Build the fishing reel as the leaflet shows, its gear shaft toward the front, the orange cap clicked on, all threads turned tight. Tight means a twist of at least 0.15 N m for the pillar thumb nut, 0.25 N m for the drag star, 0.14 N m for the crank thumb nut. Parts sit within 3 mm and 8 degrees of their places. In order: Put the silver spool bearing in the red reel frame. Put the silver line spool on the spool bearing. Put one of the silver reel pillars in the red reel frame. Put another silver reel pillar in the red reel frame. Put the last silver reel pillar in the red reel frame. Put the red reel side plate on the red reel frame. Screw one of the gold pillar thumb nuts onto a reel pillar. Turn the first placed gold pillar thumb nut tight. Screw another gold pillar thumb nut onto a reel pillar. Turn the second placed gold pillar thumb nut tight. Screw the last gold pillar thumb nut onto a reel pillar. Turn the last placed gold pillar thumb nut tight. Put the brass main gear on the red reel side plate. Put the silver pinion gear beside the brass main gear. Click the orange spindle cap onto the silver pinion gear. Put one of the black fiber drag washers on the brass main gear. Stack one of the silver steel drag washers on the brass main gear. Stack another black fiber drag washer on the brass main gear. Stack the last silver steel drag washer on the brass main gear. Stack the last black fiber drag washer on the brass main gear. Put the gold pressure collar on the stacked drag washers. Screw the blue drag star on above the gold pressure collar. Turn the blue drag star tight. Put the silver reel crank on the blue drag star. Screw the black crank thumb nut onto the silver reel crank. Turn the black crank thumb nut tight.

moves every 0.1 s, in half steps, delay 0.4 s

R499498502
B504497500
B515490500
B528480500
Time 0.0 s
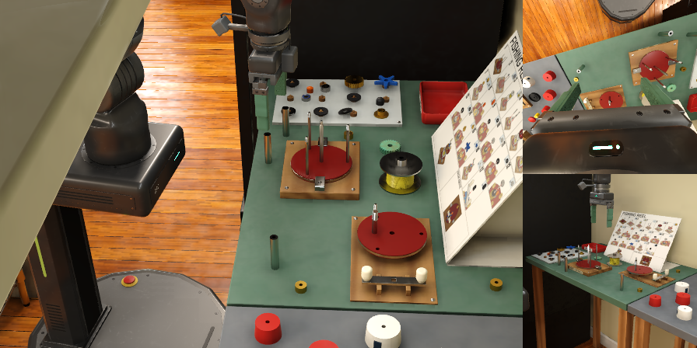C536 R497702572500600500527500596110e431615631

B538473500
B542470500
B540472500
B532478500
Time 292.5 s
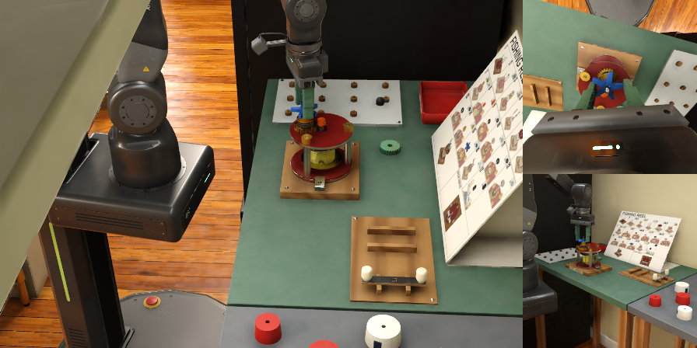C536 R513730616500600500500500600048e441613623

R501500496499614502500
R501500496499614502500
R498500496499614502500
R498500496499614502500
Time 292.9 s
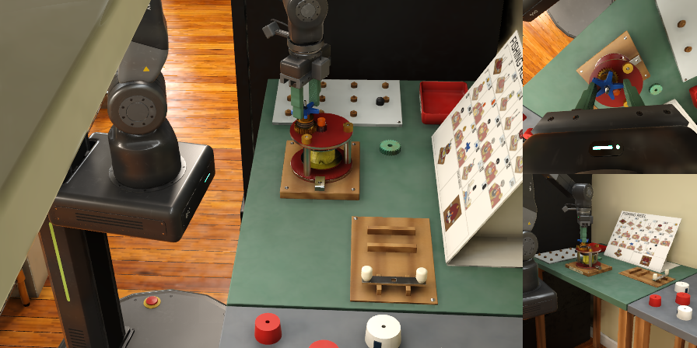C536 R514730616500600500575500567048e442613623

R498500496499614502500
R495500496499614502500
R495500496499614502500
R495500496499614502500
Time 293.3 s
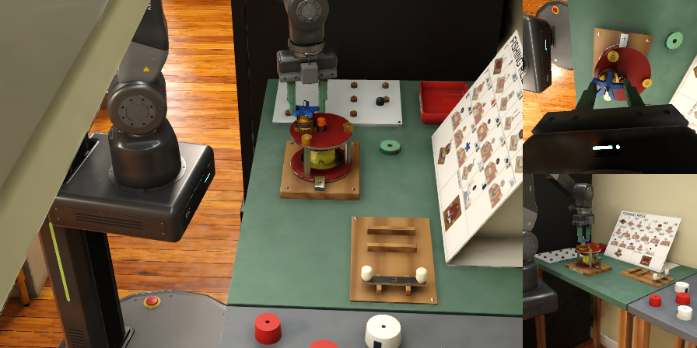C536 R515730615500600500599500489048e442613623

R494500498499606502500
R496500499499568502500
hold
R497500500500504500500
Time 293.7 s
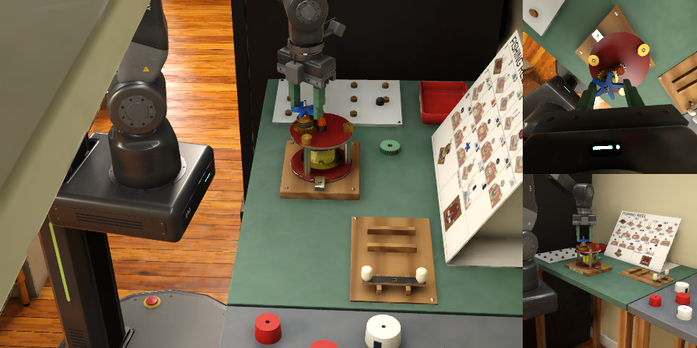C536 R514730614500600500559500419048e442613623

hold
hold
R497500500500500500525
hold
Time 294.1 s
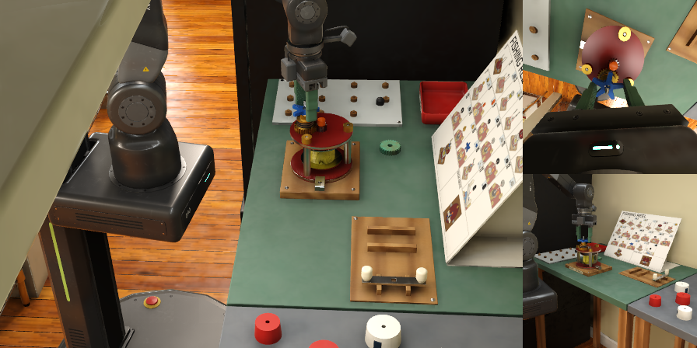C536 R514730614500600500532500405048e442613623

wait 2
R500500500
hold
R500500500500492500500
R500500500500452500500
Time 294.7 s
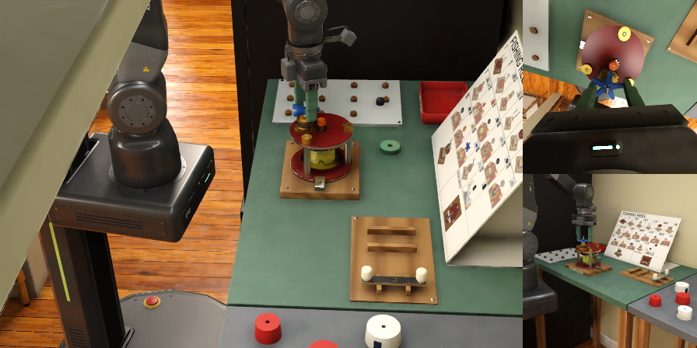C536 R514730614500600500531500405069e442613623

R502500501500412500500
R503498503500390500500
R503498503500386500500
R502498504502386501500
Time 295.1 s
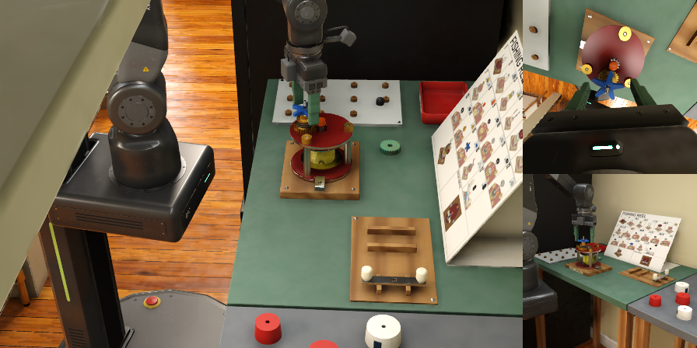C536 R514730614500600500537500407073e442613623

R502500504502386501500
R499500504500386500500
R497500503500386500500
R497498503500386500500
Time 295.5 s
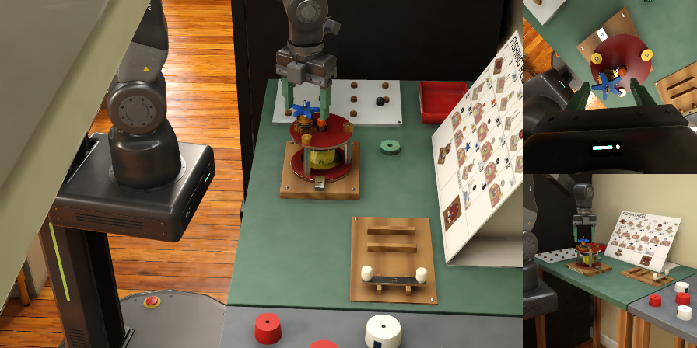C536 R514730615500600500592500462073e442613623

R497500503500388500500
R497500503500388500500
R496500502502386501500
R496498502502386501500
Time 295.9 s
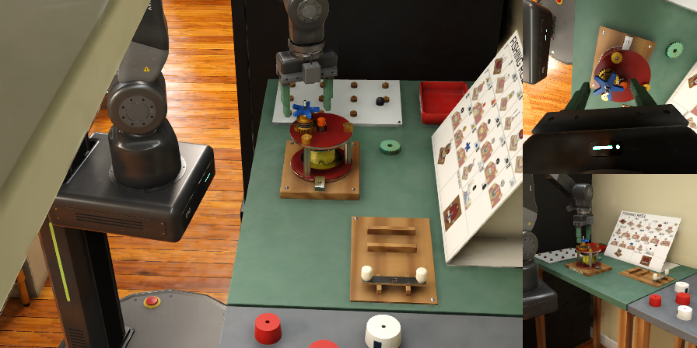C536 R514730615500600500590500543073e442613623

R494498500500386500500
R494500500500386500500
R493500499500386500500
R494500498500386500500
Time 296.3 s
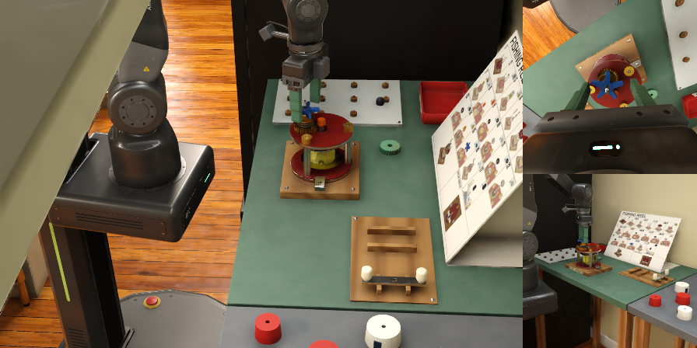C536 R514730616500600500529500596073e442613623

R495500496500386500500
R498500496500386500500
R498500496500386500500
R498498496500386500500
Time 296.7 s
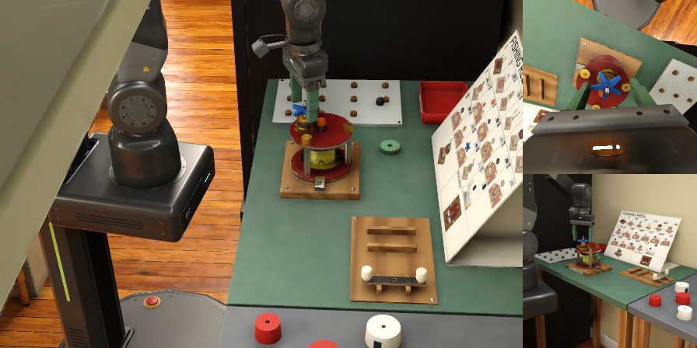C536 R513730616500600500448500585073e441613623

R498498496500386500500
R500500494500386500500
R501500496500394500500
R500500497500434500500
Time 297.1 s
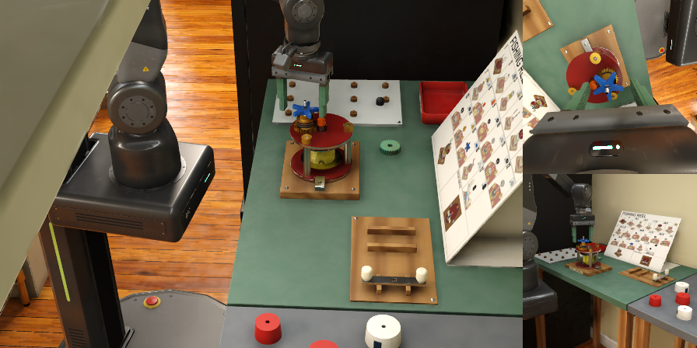C536 R512730615500600500402500518073e440613623

R498500499500476500500
R498500499500496500500
R500498500
R500498500500500500460
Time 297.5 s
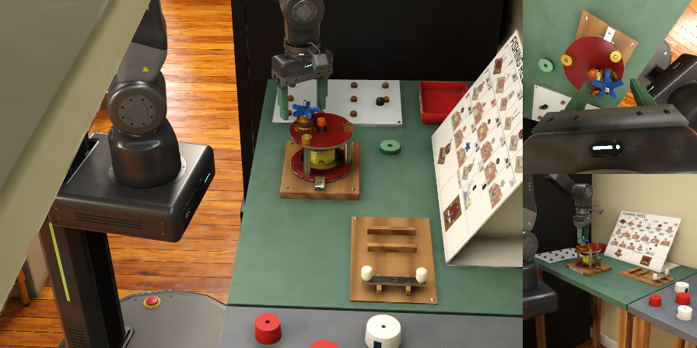C536 R512730614500600500417500444073e441613622

R500500500500500500460
R500500500500500500460
R500500500500500500460
R497500500500500500460
R497500500500500500490
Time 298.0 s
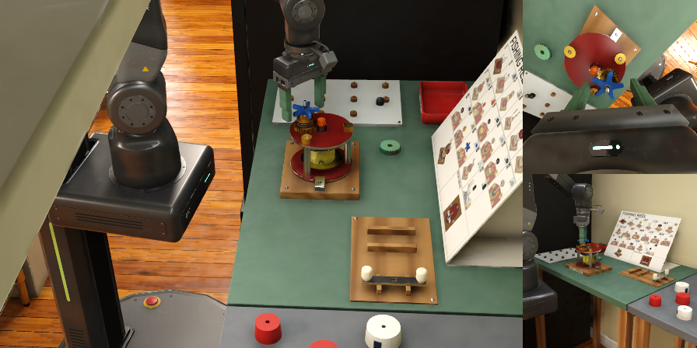C536 R512730614500600500420500440073e441613622

R497500500500508500490
R499500502500548500490
R497500503500590500500
R499500504500610500500
R499500504500612500500
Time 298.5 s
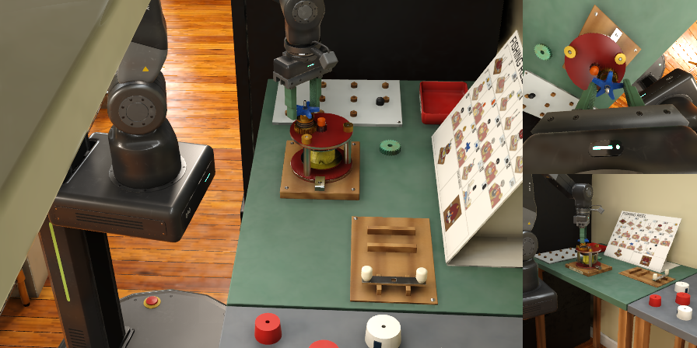C536 R512730614500600500420500441048e441613622

R499500504500614500500
R500500506500614500500
R502500504500614500500
R502500504500614500500
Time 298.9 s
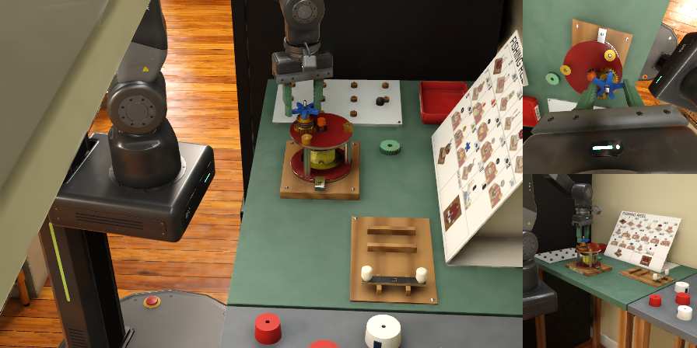C536 R512730615500600500400500500048e441613623

R503500503498614499500
R503500503498614499500
R503500500500614500500
R503500500499614502500
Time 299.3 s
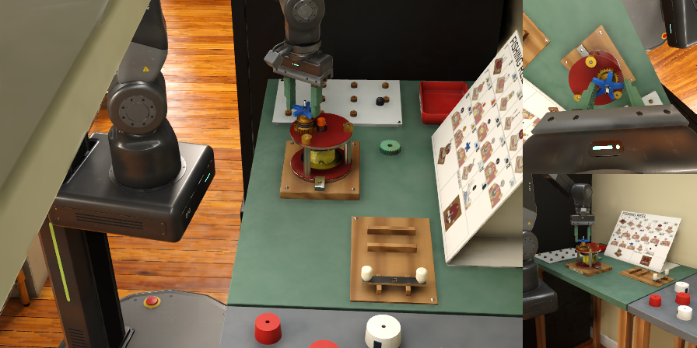C536 R513730616500600500433500575048e441613623

R503500500499614502500
R503500497497614500500
R503500497497614500500
R501500496497614500500
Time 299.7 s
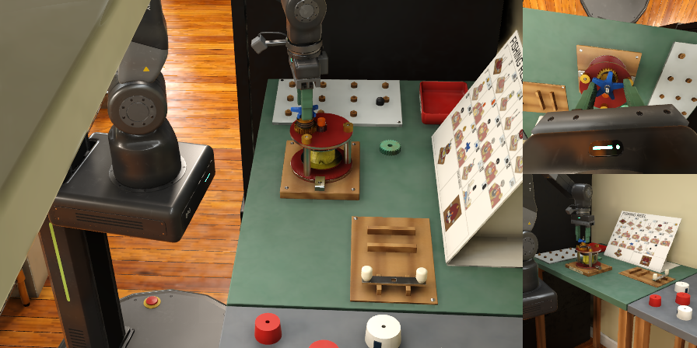C536 R513730616500600500511500599048e442613623

R501500496499614502500
R498500496499614502500
R498500496499614502500
R498500496499614502500
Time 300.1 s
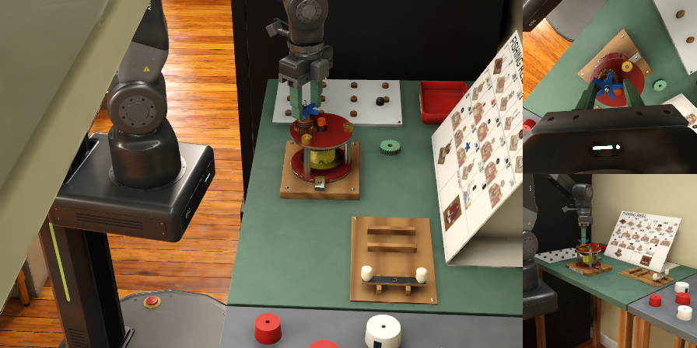C536 R514730616500600500581500558048e442613623

R495500496499614502500
R495500496499614502500
R494500498499614502500
R494500498500606500500
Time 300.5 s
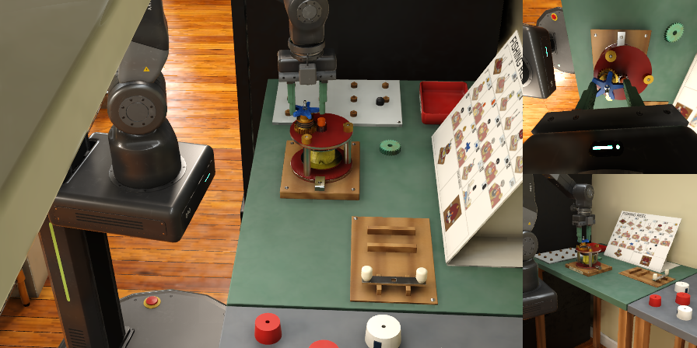C536 R514730615500600500598500479048e443614623

R496500499500568500500
R497500500500526500500
hold
hold
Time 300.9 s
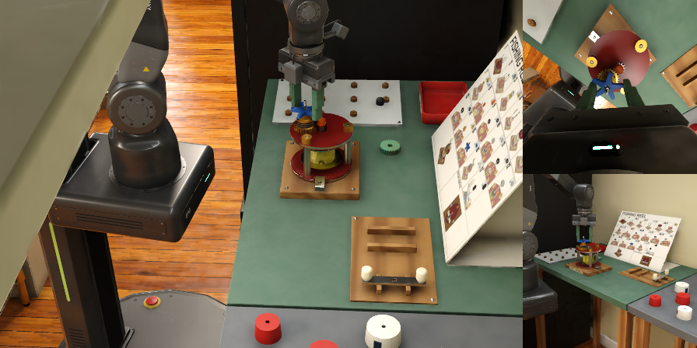C536 R514730614500600500550500414048e442613623

R499500502500500500525
hold
hold
hold
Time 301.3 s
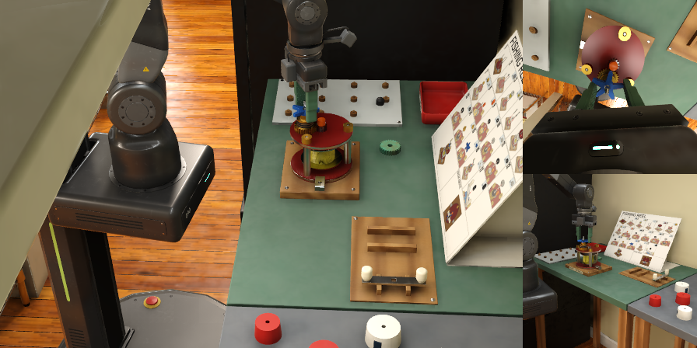C536 R514730614500600500531500405048e442613623

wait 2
R500500497500492500500
R501500498500454500500
R502498501500412500500
R502498504500390500500
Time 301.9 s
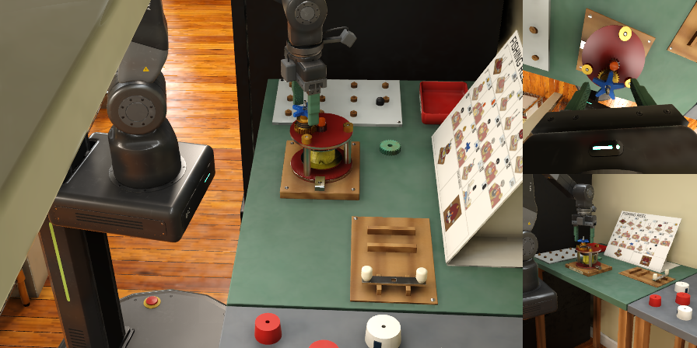C536 R514730614500600500531500405073e442613623

R502498504500386500500
R503500503500386500500
R500500503500386500500
R499500504500386500500
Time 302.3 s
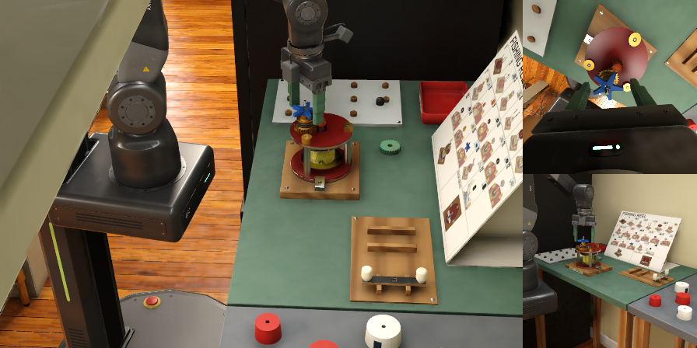C536 R514730614500600500568500427073e442613623

R499498504500386500500
R497500503502386501500
R497500503502386501500
R497500503500386500500
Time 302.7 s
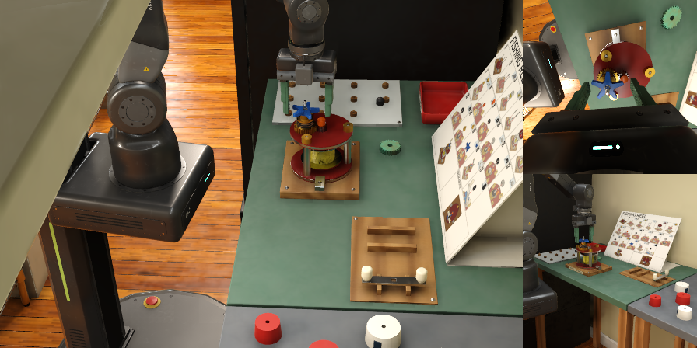C536 R514730615500600500600500502073e442613623

R496498502500386500500
R494498500500386500500
R494500500500386500500
R494500500500386500500
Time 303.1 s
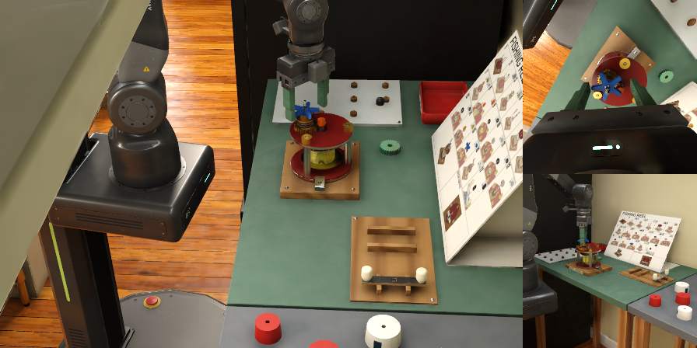C536 R514730616500600500565500576073e442613623

R496500499500386500500
R494500498500386500500
R495500496500386500500
R497500497500386500500
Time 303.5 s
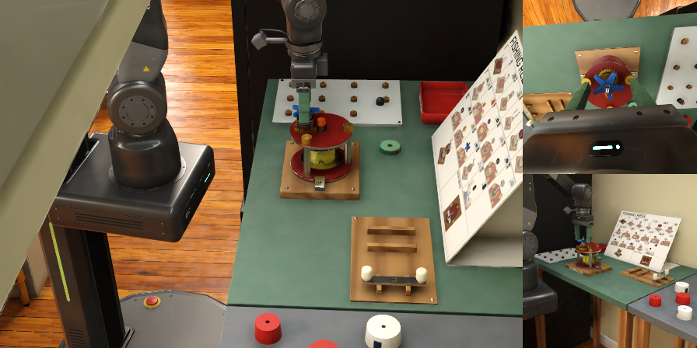C536 R513730616500600500487500599073e441613623

R498498496500386500500
R498498496500386500500
R500500494500386500500
R500500494500386500500
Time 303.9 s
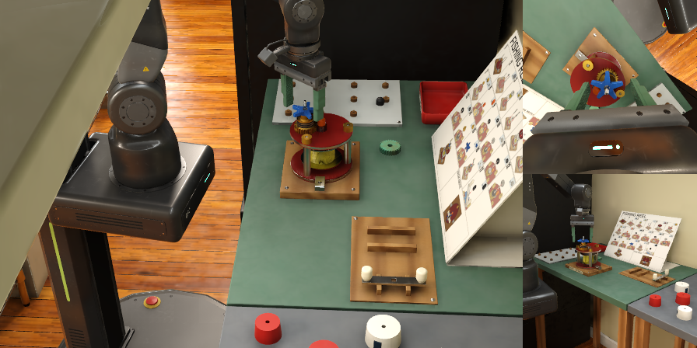C536 R512730616500600500417500556073e441613623

R501500496500394500500
R500500497500434500500
R498500499500476500500
R498498499500496500500
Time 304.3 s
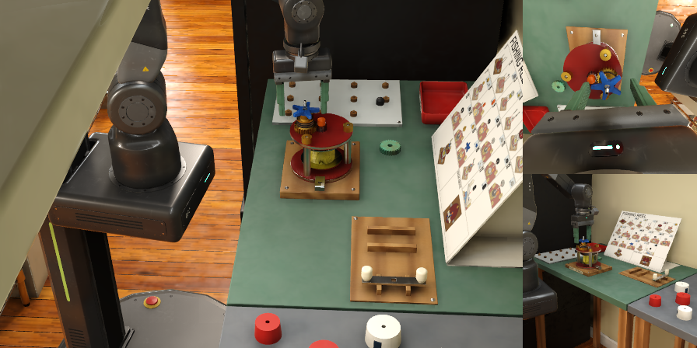C536 R512730615500600500403500476073e441613622

hold
R500500500
R499500502500500500460
R499500502500500500460
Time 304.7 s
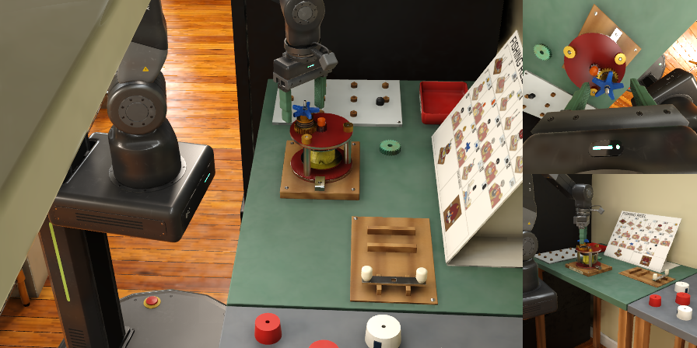C536 R512730614500600500420500440073e441613622

R500500500500500500460
hold
hold
R498498499500500500460
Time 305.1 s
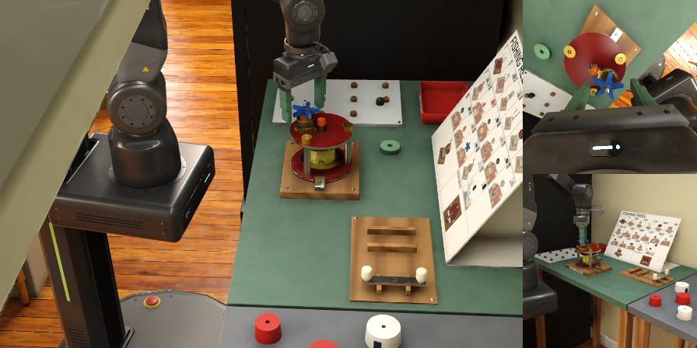C536 R512730614500600500420500440073e441613622

R497498500500500500490
R497498500500500500490
R499498502500508500490
R497500503500550500500
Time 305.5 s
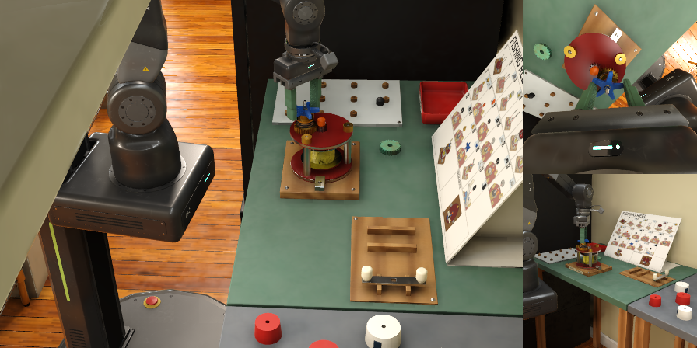C536 R512730614500600500420500440048e441613622

R497500503500594500500
R499500504500616500500
R499500504500622500500
R500500506500622500500
R502500504500620500500
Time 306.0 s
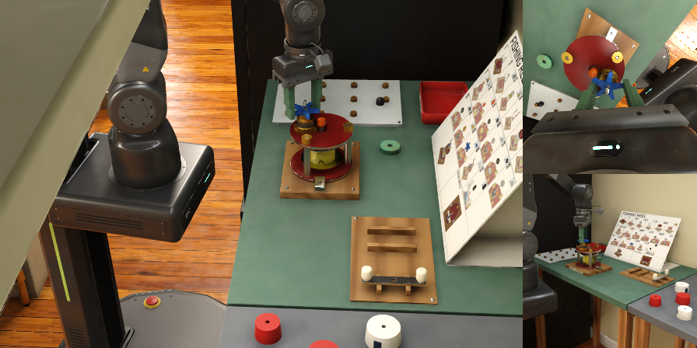C536 R512730615500600500404500471048e441613623

R502500504499620502500
R503500503499622502500
R503500503500622500500
R504500501498620499500
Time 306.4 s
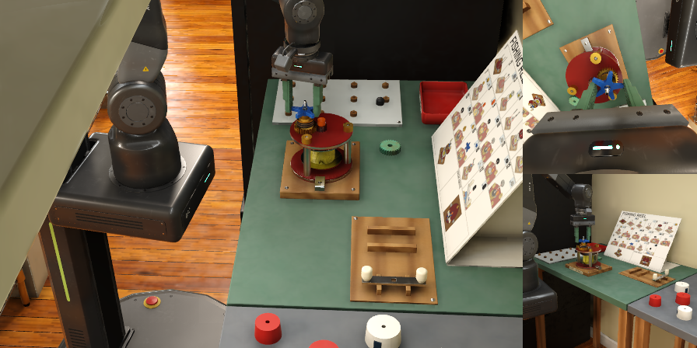C536 R512730616500600500417500556048e441613623

R503500500498620499500
R503500500498622499500
R503500497499622502500
R503500497499622502500
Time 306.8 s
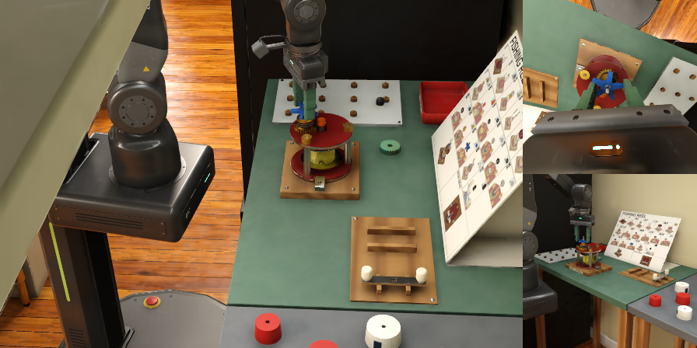C536 R513730616500600500491500600048e442613623

R501500496499620502500
R501500496499620502500
R500500494499622502500
R498500496499622502500
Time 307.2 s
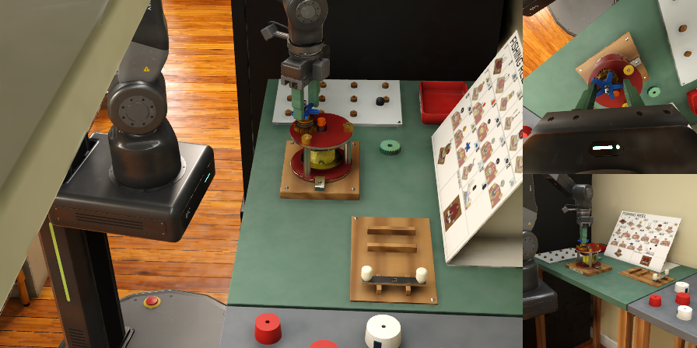C536 R514730616500600500572500570048e443613623

R498500496499620502500
R495500496499612502500
R497500497499574502500
hold
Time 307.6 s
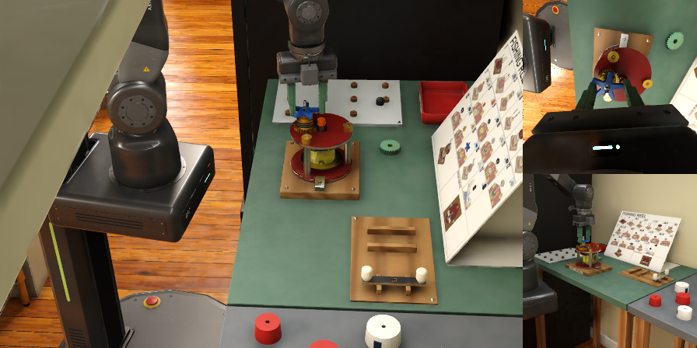C536 R515730615500600500599500488048e443614623

hold
hold
R497500500500504500525
hold
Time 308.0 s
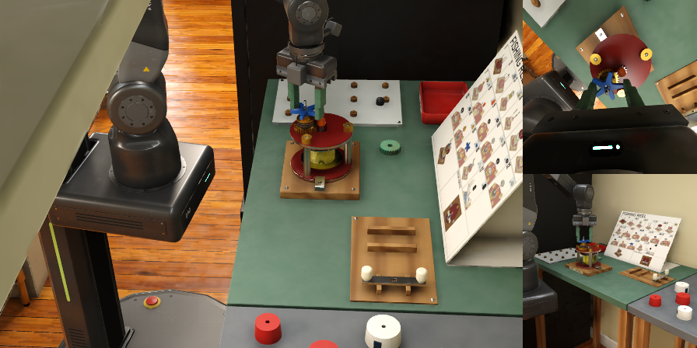C536 R514730614500600500580500440048e443614623

hold
hold
hold
R500498500500500500500
hold
